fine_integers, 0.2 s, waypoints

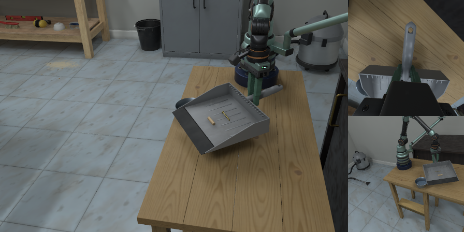R 264 247 860, 1 1 -100, 23 97 1, 22. Camera 961 906 1427, -44 -71 -55, -84 55 -4
26402,24690,85959,3569,31105,195,2164

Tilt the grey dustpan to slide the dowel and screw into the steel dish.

28188,24532,86402,5870,30750,219,87
